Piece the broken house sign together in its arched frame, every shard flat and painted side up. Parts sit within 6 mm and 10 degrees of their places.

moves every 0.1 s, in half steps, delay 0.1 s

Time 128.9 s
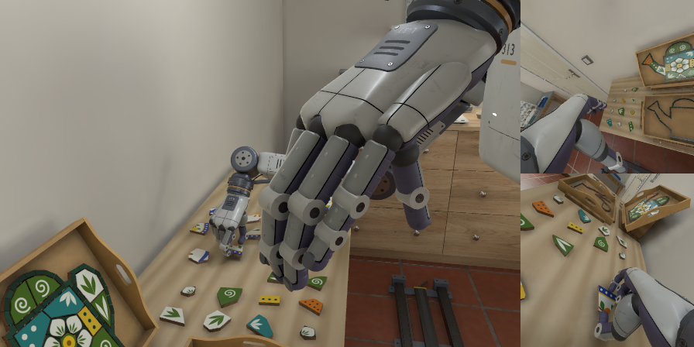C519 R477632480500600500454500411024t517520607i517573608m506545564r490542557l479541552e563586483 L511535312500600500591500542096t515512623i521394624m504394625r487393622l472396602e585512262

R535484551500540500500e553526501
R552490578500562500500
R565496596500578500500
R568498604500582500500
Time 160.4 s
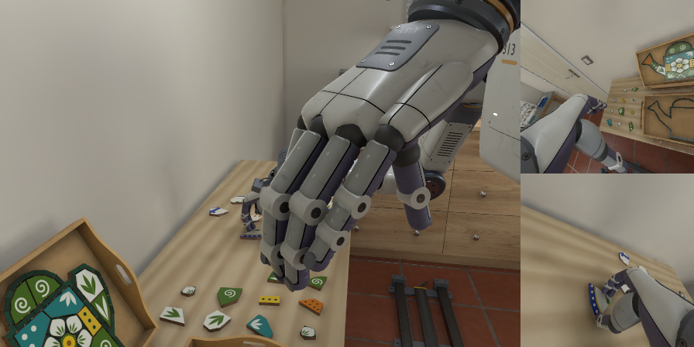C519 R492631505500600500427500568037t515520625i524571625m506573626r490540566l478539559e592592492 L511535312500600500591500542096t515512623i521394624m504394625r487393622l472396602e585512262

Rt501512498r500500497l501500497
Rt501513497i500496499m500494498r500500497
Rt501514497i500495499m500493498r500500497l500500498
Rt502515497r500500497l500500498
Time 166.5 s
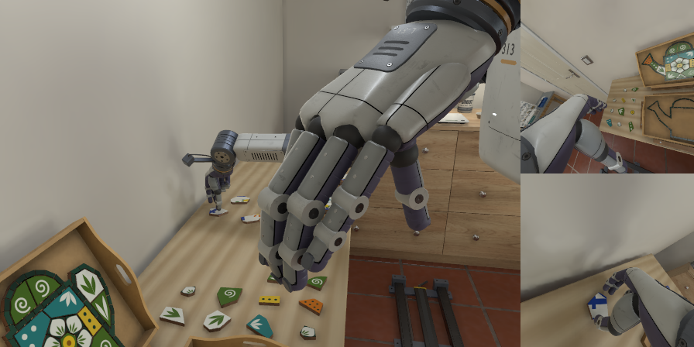C519 R460627543501600499465501594047t515516624i523578625m506578626r490540566l479539560e546569492 L511535312500600500591500542096t515512623i521394624m504394625r487393622l472396602e585512262

R500500500500500500500
hold
R500506500500498500500
R499518498500494500500
R499522498500492500500
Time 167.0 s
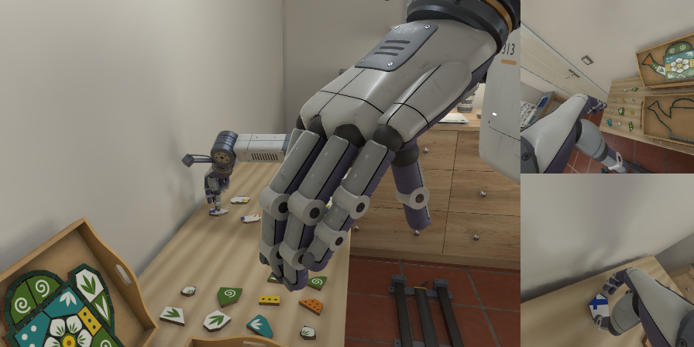C519 R459628543500600500464501593047t515516624i523578625m506578626r490540566l479539560e546569491 L511535312500600500591500542096t515512623i521394624m504394625r487393622l472396602e585512262

R499516498
R499510498
hold
hold
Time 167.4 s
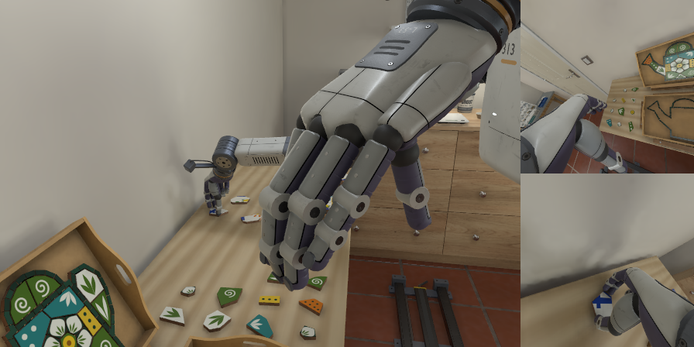C519 R459631543500600499461501592047t515516624i523578625m506578626r490540566l479539560e546569491 L511535312500600500591500542096t515512623i521394624m504394625r487393622l472396602e585512262

hold
Rt500512500i500488500m500487499
hold
Rt500512500i500492500m500497500
Rt500504499i500501500m500498499
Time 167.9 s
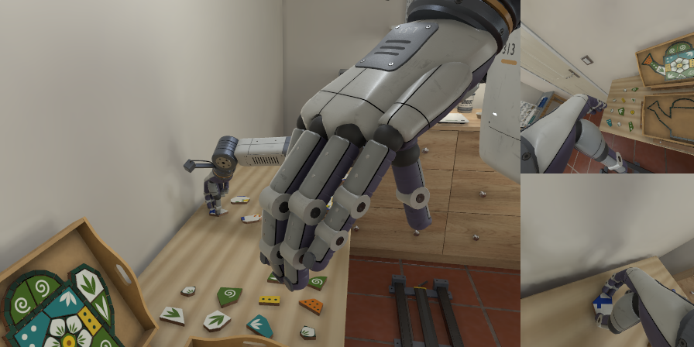C519 R459631543500600500461500592038t515519625i524570626m507573626r490540566l479539560e546569491 L511535312500600500591500542096t515512623i521394624m504394625r487393622l472396602e585512262

Rt501511497i499499499m499495498r500501498l500500498
Rt502517495i499495498m499491497r500500497l501500497
R501504502i499494498
Rr500500497l501501497
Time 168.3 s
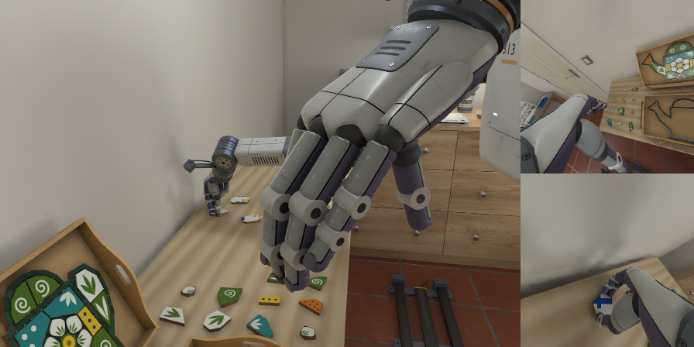C519 R459631542500600500461500592038t515520624i523571625m506574626r490540564l479539558e546569491 L511535312500600500591500542096t515512623i521394624m504394625r487393622l472396602e585512262

Rr500500497
Rl500500498
Rr500500497l500500498
hold
R501500502r500501497l500501498
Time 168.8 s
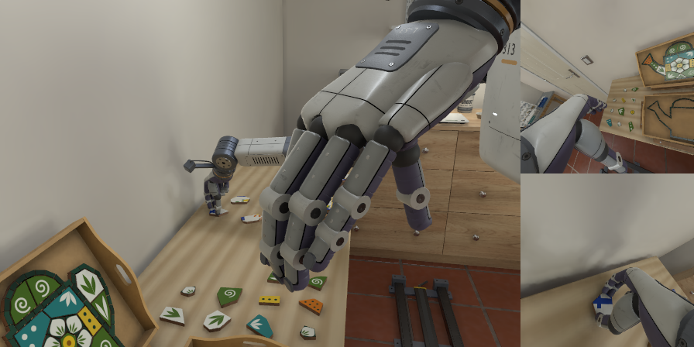C519 R459631542500600500461500592038t515520624i523571625m506574626r490540560l479540554e546569491 L511535312500600500591500542096t515512623i521394624m504394625r487393622l472396602e585512262

R501498502
R500492500r499501498l500501498
R500484500
R500478500
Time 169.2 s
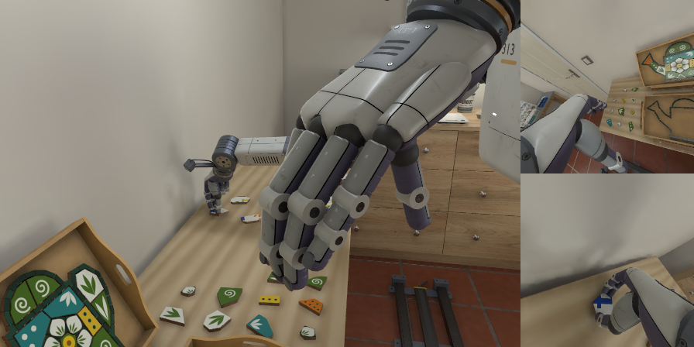C519 R459630542500600499461501592038t515520624i523571625m506574626r490541557l479541552e546569491 L511535312500600500591500542096t515512623i521394624m504394625r487393622l472396602e585512262

R504480502500498500500r500501499l500501499
R522482506500484500500
R547484513500466500500e577544538
R585488522500440500500e629554565
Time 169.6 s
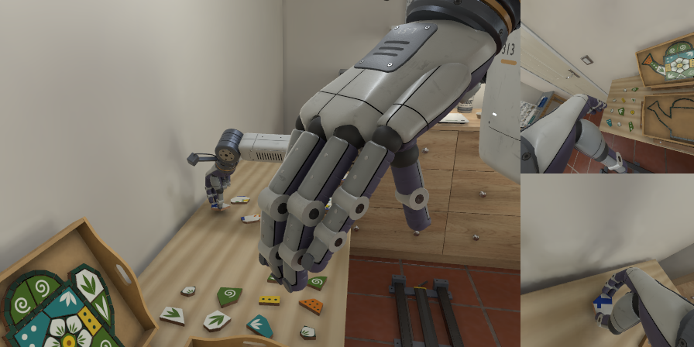C519 R462626543500600500454500589038t515520624i523571625m506574626r490542556l478542551e550572493 L511536312500600500591500542096t515512623i521394624m504394625r487393622l472396602e585512262

R616492530500416500500
R635496536500402500500
R636496534498400501500
R631496533497404500500
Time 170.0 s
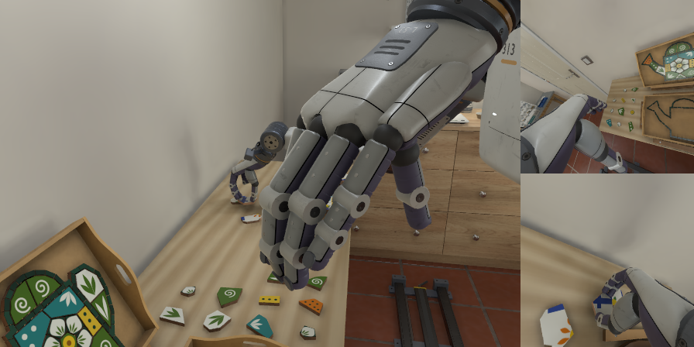C519 R485625549501600501413501549038t515520624i523571625m506574626r490542556l478542551e580579508 L511535312500600500591500542096t515512623i521394624m504394625r487393622l472396602e585512262

R625498533497406500500e606452561
R622498532498408501500e578458542
R622500532498410501500e554464530
R625500535498408501500e532464526
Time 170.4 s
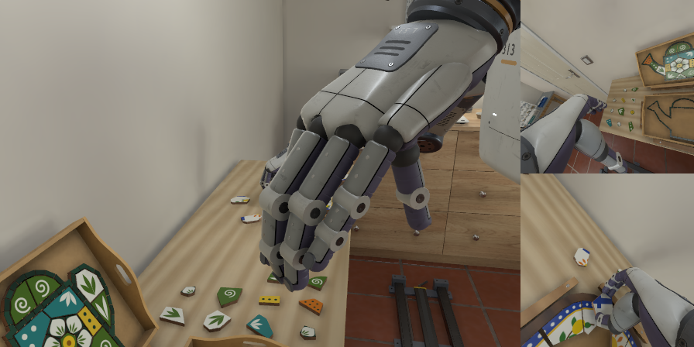C519 R511625555501600501401501485038t515520624i523571625m506574626r490542556l478542551e603571521 L511535312500600500591500542096t515512623i521394624m504394625r487393622l472396602e585512262

R627502536497406500500
R613504529497418500500
R581506520498440501500
R547506513500464500500
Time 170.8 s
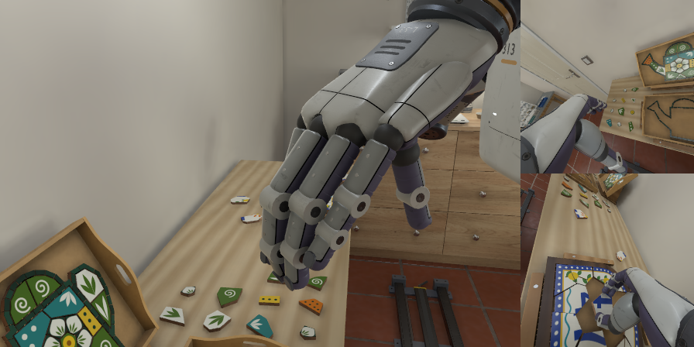C519 R536625562499600501430500429038t515520624i523571625m506574626r490542556l478542551e608563527 L511535312500600500591500542096t515512623i521394624m504394625r487393622l472396602e585512262

R522504506499484498500
hold
hold
hold
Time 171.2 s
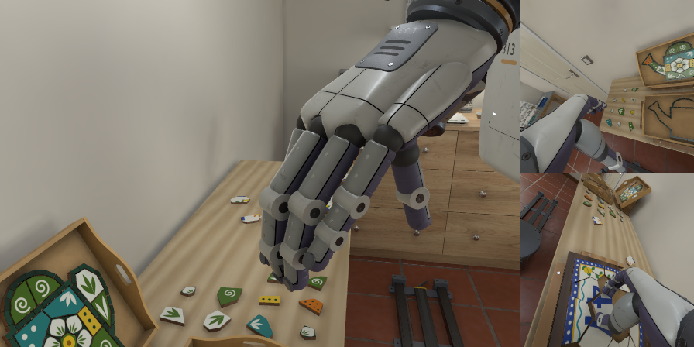C519 R539626563500600500435500424038t515520624i523571625m506574626r490542556l478542551e607562528 L511535312500600500591500542096t515512623i521394624m504394625r487393622l472396602e585512262

hold
R499502498
R499506498
R499510498500498500500
R500510500
R500508500
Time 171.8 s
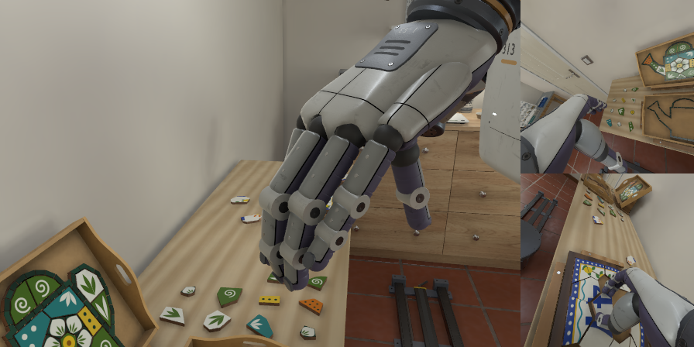C519 R539627562500600500436500424038t515520624i523571625m506574626r490542556l478542551e607562528 L511535312500600500591500542096t515512623i521394624m504394625r487393622l472396602e585512262

R503506500
R506504501500498500500
R506500501500496500500
R503498500
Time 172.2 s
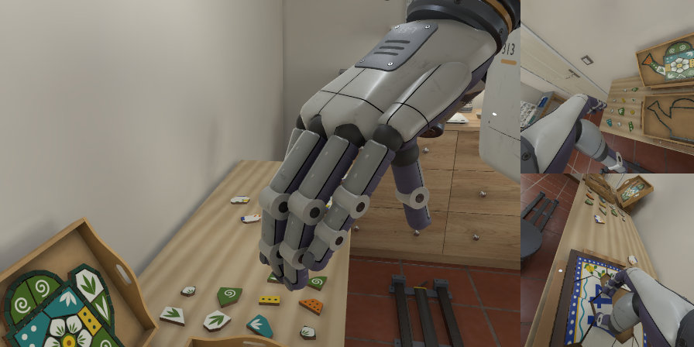C519 R540628563500600500436500423038t515520624i523571625m506574626r490542556l478542551e606562527 L511535312500600500591500542096t515512623i521394624m504394625r487393622l472396602e585512262

hold
hold
R500500500t501516497i500495499m500492497r500501500
Rt501508499i500499500m500496499r500499502l501498502
Rt500501500i500503500m500501499r500499505l501498506
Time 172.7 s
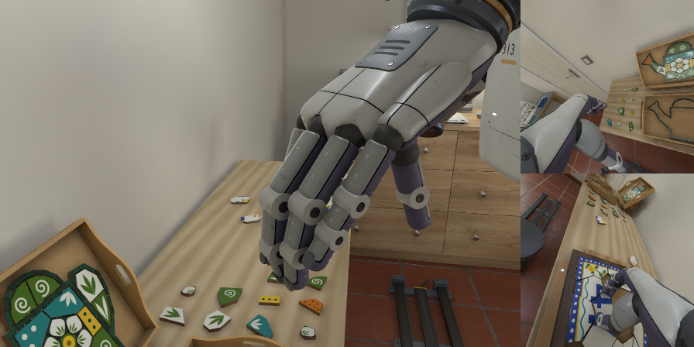C519 R540628563500600500437500422038t515520624i524572625m506574626r490542557l478542551e606562528 L511535312500600500591500542096t515512623i521394624m504394625r487393622l472396602e585512262

Rt500497500i500504500m500502499r500498509l501498507
Ri500505500l500499505
Ri500503500l500499504
Ri500501500r500500502l500500502
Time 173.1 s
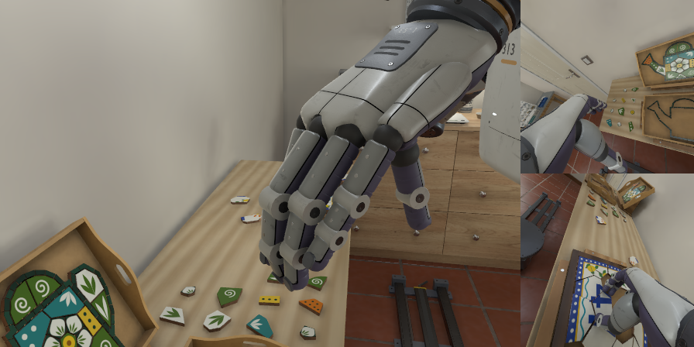C519 R540628563500600500437500422043t515518624i523576625m506576625r490540565l479540558e606562528 L511535312500600500591500542096t515512623i521394624m504394625r487393622l472396602e585512262

Rl500500501
R500496500
R500488500
R505484506500508500500t500494500i500506500m500506500
R509486516500522500500
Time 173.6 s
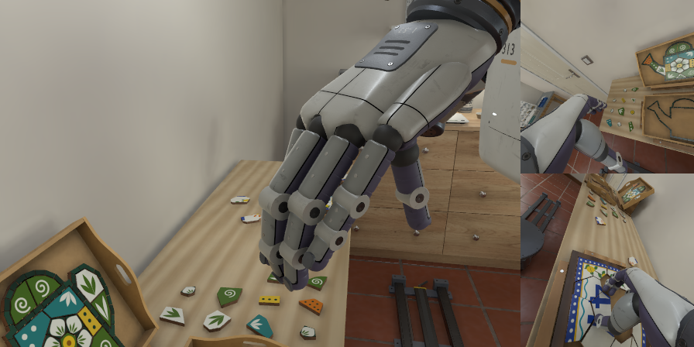C519 R540627563500600500437500422044t515517624i523576625m506576625r490540566l478539560e607562528 L511535312500600500591500542096t515512623i521394624m504394625r487393622l472396602e585512262

R518494531500542500500
R529498550500566500500
R536500563500584500500
R539500568500592500500
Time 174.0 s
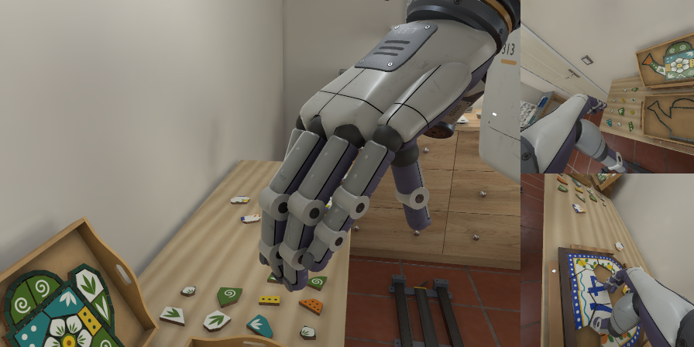C519 R544625571500600500414500450055t515512624i523582625m506582625r490540566l478539560e613563527 L511535312500600500591500542096t515512623i521394624m504394625r487393622l472396602e585512262

R537498567500592500500
R537500567502590499500e550504481
R537500567502590499500
R538500569502592499500
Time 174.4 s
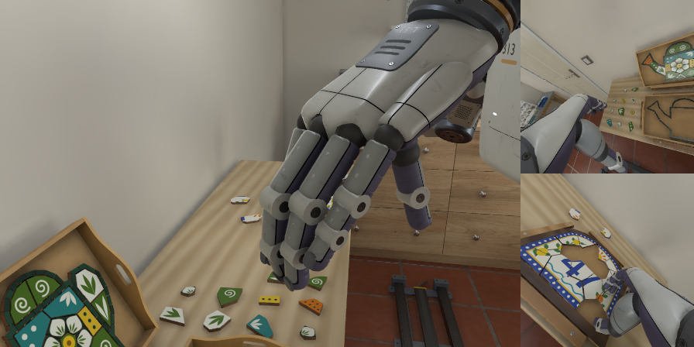C519 R552625585501600499401501512055t515512624i523582625m506582625r490540566l478539560e625565522 L511535312500600500591500542096t515512623i521394624m504394625r487393622l472396602e585512262

R537500567501592502500
R535500569503592500500
R535504569502592499500
R534510567502590499500
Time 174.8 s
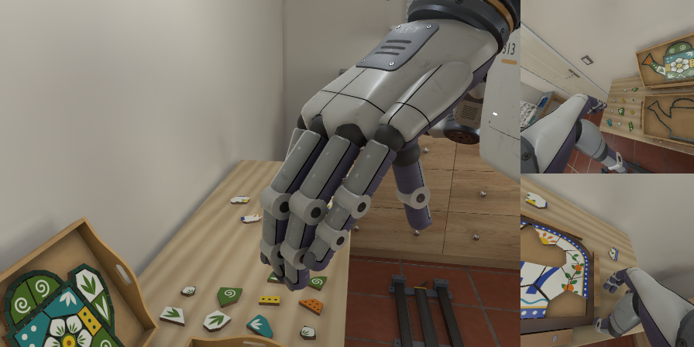C519 R560625599500600499429501570055t515512624i523582625m506582625r490540566l478539560e629565520 L511535312500600500591500542096t515512623i521394624m504394625r487393622l472396602e585512262

R531514559502580499500
R522514544502558499500
R513508525502534499500
R505504511500516497500
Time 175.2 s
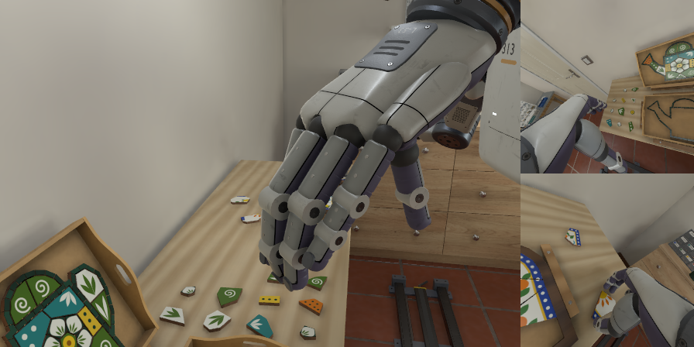C519 R566627609499600499471501596055t515512624i523582625m506582625r490540566l478539560e623568520 L511535312500600500591500542096t515512623i521394624m504394625r487393622l472396602e585512262

hold
hold
hold
R499512498500500500500
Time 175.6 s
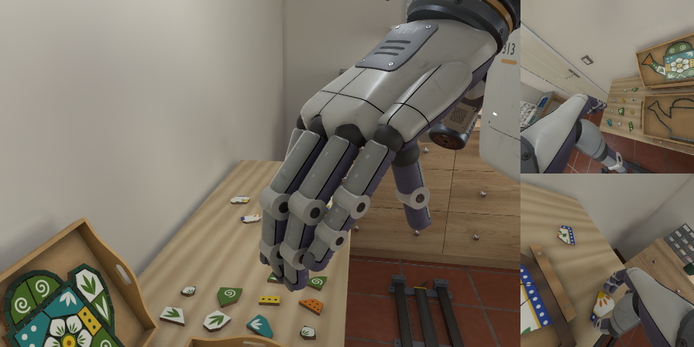C519 R566627610500600499475501597055t515512624i523582625m506582625r490540566l478539560e621568521 L511535312500600500591500542096t515512623i521394624m504394625r487393622l472396602e585512262

R499522498500502500500
R500522500
R500514500
hold
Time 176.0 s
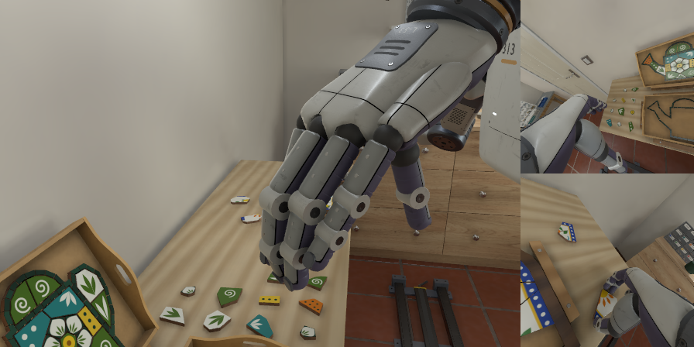C519 R566631610500600499476501597055t515512624i523582625m506582625r490540566l478539560e620569520 L511535312500600500591500542096t515512623i521394624m504394625r487393622l472396602e585512262

hold
R500502500t500507500i500494500m500495500
Rt500513500i500488500m500489500
Ri500488500m500489500
Rt501506499i500498500m500498500r500500499
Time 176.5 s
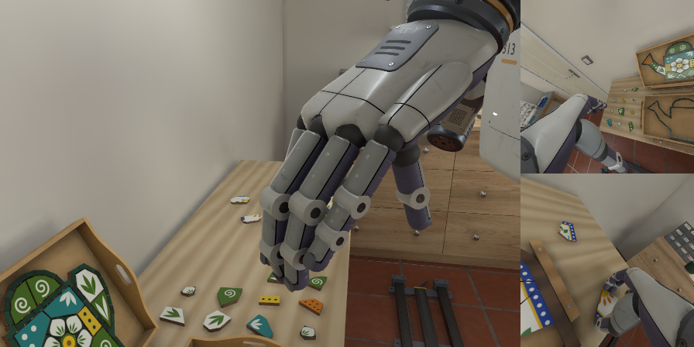C519 R566631610500600500475501597048t515516624i524578625m506579625r490540566l478539560e619570520 L511535312500600500591500542096t515512623i521394624m504394625r487393622l472396602e585512262

Rt501510499i500500499m500498499r500500497l501500498
Rt501512498i499499500m500497499
Rt501512498i499498500m500496499r500500497l501500497
Rt501513498i499497500m500495499r500500497
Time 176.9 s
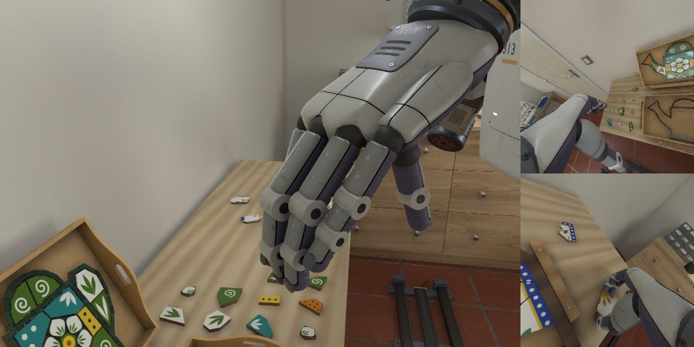C519 R566631610500600500475500597046t515516625i524576625m506578625r490540564l479539558e620570520 L511535312500600500591500542096t515512623i521394624m504394625r487393622l472396602e585512262

hold
Rt501515497i500495499m500493498r500500497l500500498
hold
R501502502t501517497i500494499m500492498r500500497l500500498
R501496502t501518497l500501498
R500490500
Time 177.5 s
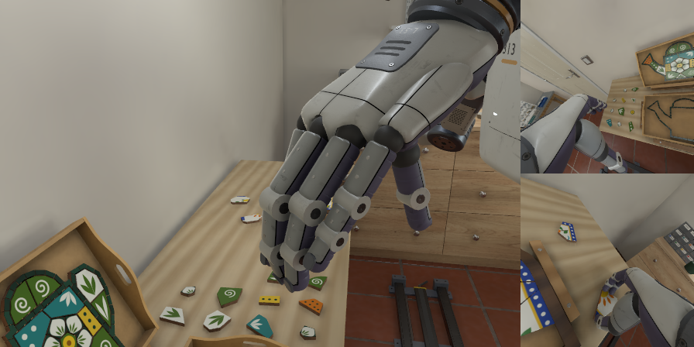C519 R566631610500600500476500597046t515517624i524576625m506579625r490540559l479540554e620570520 L511535312500600500591500542096t515512623i521394624m504394625r487393622l472396602e585512262

R500482500i499494499r500501498l500501498
R500478500
R491478491500508500500
R475480479500522500500r499501499l500501499
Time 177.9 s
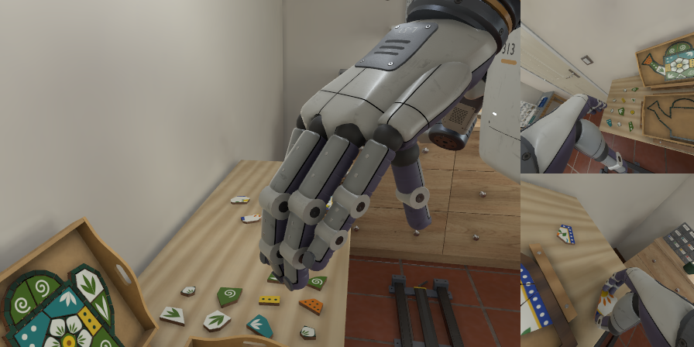C519 R566627610501600499476501597046t514517624i524576625m506579625r491541557l478541552e621569520 L511535312500600500591500542096t515512623i521394624m504394625r487393622l472396602e585512262

R450486455500542500500
R423490432500566500500
R404494416500582500500r500502499
R395496410500590500500
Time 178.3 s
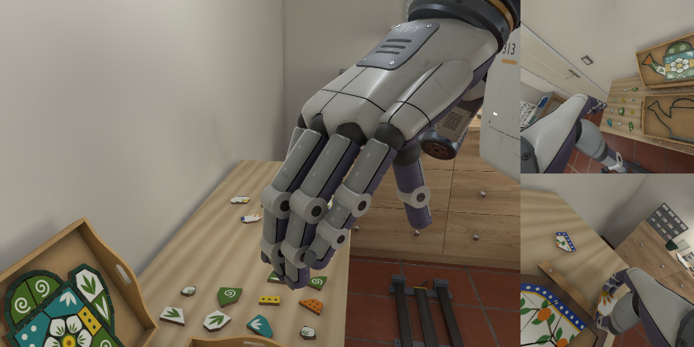C519 R554625599500600499511501599046t514517624i524577625m506579625r490542556l478542551e614574517 L511535312500600500591500542096t515512623i521394624m504394625r487393622l472396602e585512262

R395498410499590498500
R394500409499590498500
R397500409499590498500
R397502409500588500500
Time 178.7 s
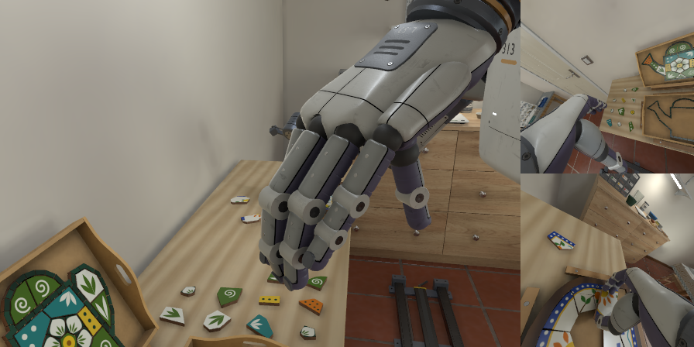C519 R533625581499600500568501573046t514517624i524577625m506579625r490543556l478542551e585579511 L511535312500600500591500542096t515512623i521394624m504394625r487393622l472396602e585512262

R410502420500576500500
R432504441499556498500
R461504464499534498500
hold
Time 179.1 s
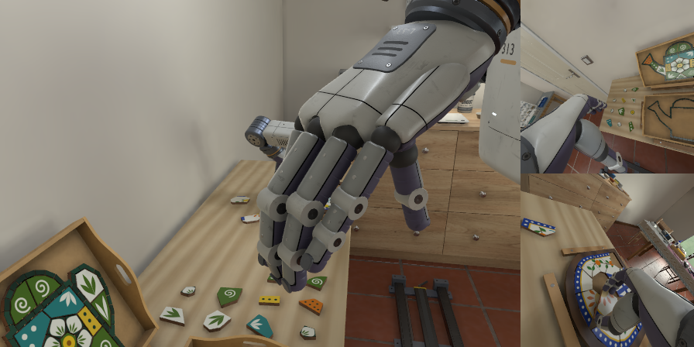C519 R516625566500600500595500532046t514517624i524577625m506579625r490543556l478542551e557569504 L510536312500600500591500542096t515512623i521394624m504394625r487393622l472396602e585512262

R498502497498504501500
hold
hold
R503504500
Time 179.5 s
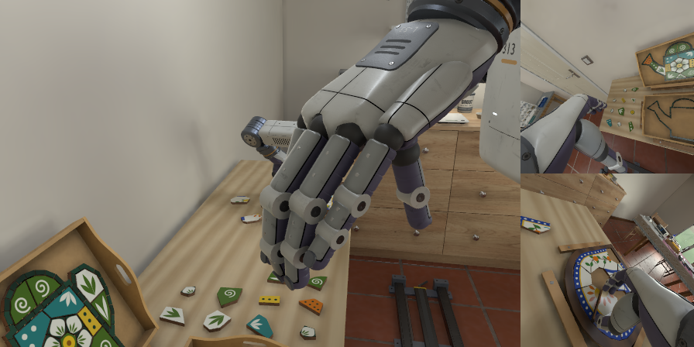C519 R515626565499600499596501529046t514517624i524577625m506579625r490543556l478542551e553566504 L511535312500600500591500542096t515512623i521394624m504394625r487393622l472396602e585512262

R503506500
R503508500
R500510500
R500510500
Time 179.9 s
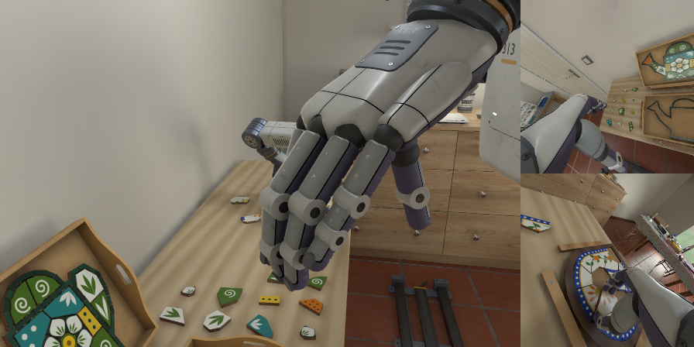C519 R516627565499600499596501529046t514517624i524577625m506579625r490543556l478542551e553566504 L511535312500600500591500542096t515512623i521394624m504394625r487393622l472396602e585512262

R497506500
R494502499500498500500
R493500500500496500500
hold
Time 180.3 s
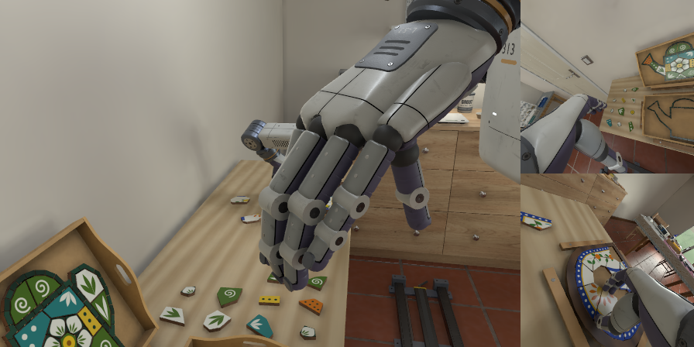C519 R515628565500600499595501530046t514517624i524577625m506579625r490543556l478542551e553565504 L511535312500600500591500542096t515512623i521394624m504394625r487393622l472396602e585512262

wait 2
Rt502515497i500494499m500492498r500500501
Rt501508499i500498500m500496499r500500503l501499503
Rt501499500i500502500m501499500r500498507l501497505
Rt501496500i500503500m501501500r500497508l500498504
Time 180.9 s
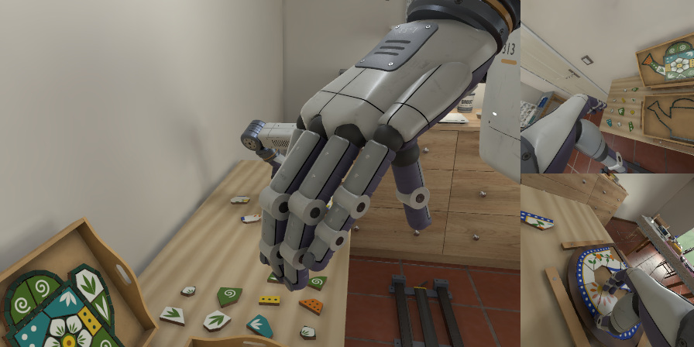C519 R515628565499600499595501531046t514518624i524577625m506579625r490543558l478541553e552565504 L511535312500600500591500542096t515512623i521394624m504394625r487393622l472396602e585512262

Ri500503500r500498506
Rt500496500m500501500r500499504l500500502
Rt500499500
hold
R500496500l501500502
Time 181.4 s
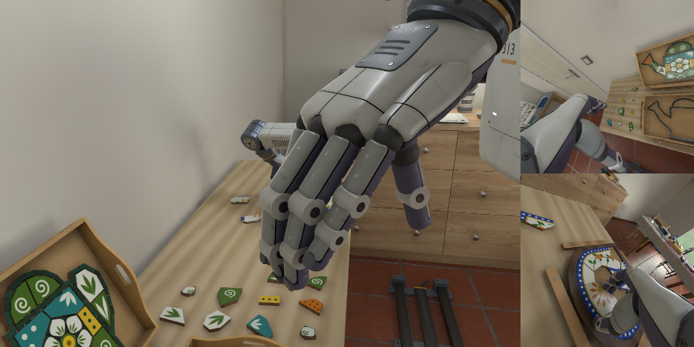C519 R515628565499600499595501531051t515514624i524580625m506580625r490540566l478539557e552565504 L511535312500600500591500542096t515512623i521394624m504394625r487393622l472396602e585512262

R499488498
R494484499500492500500
R487488499500478500500l500500501
R474494499502458499500
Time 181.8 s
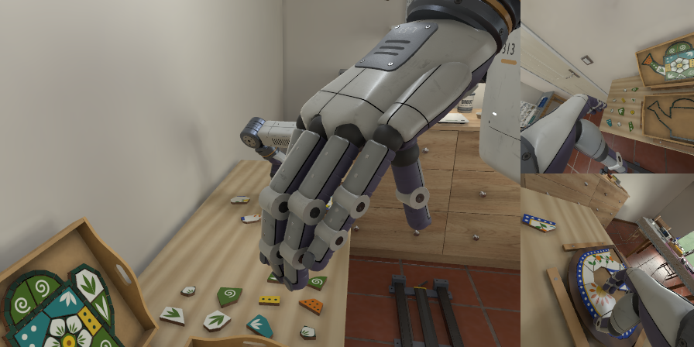C519 R514626565499600499594501534051t515514624i524580625m506580625r490540566l479539559e553566504 L511535312500600500591500542096t515512623i521394624m504394625r487393622l472396602e585512262

R459498498500436500500
R450498496500420500500
R446498497501414502500e546536501
R446500497501412502500
